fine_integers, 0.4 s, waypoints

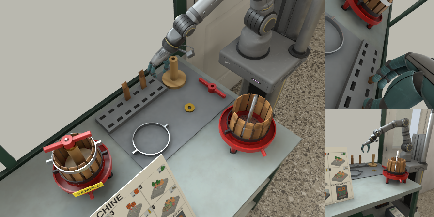R 511 -129 184, -4 -9 -99, 94 -34 0, 27, tips 12 19 104, 20 59 105, 6 59 105. Base. Camera 1014 494 1024, -37 -46 -80, -73 69 -6
51095,-12868,18395,25198,17782,-1322,2698,1242,1938,10410,2004,5919,10480,569,5872,10487,0,0,0

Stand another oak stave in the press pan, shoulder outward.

51928,-18623,17617,29328,10620,-833,2683,1248,1924,10408,2007,5924,10477,571,5879,10483,5,8,0
